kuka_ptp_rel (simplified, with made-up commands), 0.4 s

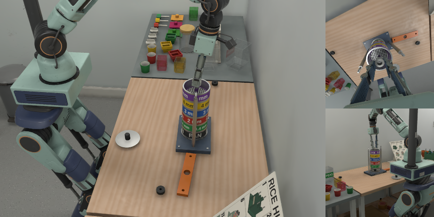R joints -24 42 -47 79 29 80 -18, 553 -42 275, -14 2 -99, -12 -99 0, 31. Torso joints 354. Base. Camera 568 -1011 934, -11 76 -64, 99 12 -2

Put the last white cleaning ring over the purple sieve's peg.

PTP_REL {A1 -0.46, A2 2.16, A3 -0.26, A4 2.27, A5 2.07, A6 -3.25, A7 -1.43}
GRIP(0.0)
